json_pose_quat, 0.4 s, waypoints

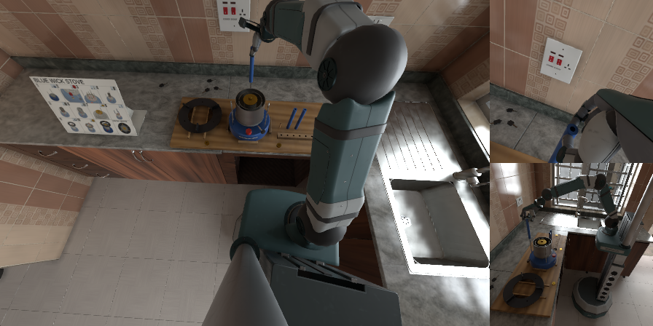R 670 294 391, 5 36 -93, 100 -2 4, 5, tips 18 32 107, 18 59 109, 6 45 64. Base. Head 12 67. Camera -3 185 831, 38 8 -92, 20 -98 0
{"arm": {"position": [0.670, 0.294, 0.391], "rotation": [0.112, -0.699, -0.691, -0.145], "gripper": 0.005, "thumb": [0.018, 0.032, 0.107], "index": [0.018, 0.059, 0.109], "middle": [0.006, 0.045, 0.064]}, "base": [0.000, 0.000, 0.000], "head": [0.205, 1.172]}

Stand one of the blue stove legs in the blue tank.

{"arm": {"position": [0.670, 0.294, 0.286], "gripper": 0.000, "thumb": [0.018, 0.035, 0.105], "index": [0.019, 0.053, 0.106]}}
